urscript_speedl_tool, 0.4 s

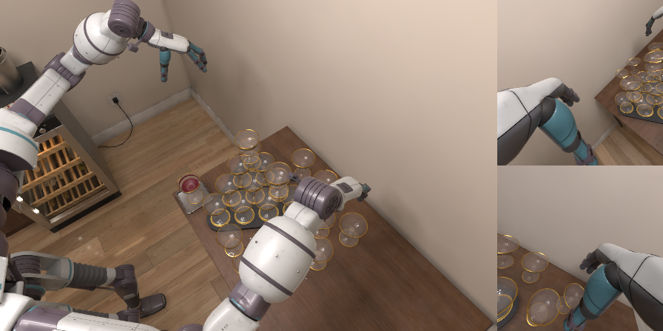R 182 901 471, 3 100 4, 85 -5 53, 110, tips 21 -7 153, 30 123 155, 6 123 154. L -306 717 926, 0 100 0, -96 0 -29, 119, tips 21 13 152, 30 -130 154, 6 -130 154. Camera 1123, -9 81 58, 99 11 0

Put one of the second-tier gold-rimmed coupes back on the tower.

speedl(in_tool([-0.076, 0.075, 0.171, 0.12, -0.03, 0.11]), a=5) # right
rq_move(19) # right
set_thumb([0.000, 0.000, 0.000]) # right
set_index([0.000, 0.000, 0.000]) # right
set_middle([0.000, 0.000, 0.000]) # right
speedl(in_tool([0.000, 0.000, 0.000, 0.00, 0.00, 0.00]), a=5) # left
rq_move(0) # left
set_thumb([0.000, 0.000, 0.000]) # left
set_index([0.000, 0.000, 0.000]) # left
set_middle([0.000, 0.000, 0.000]) # left
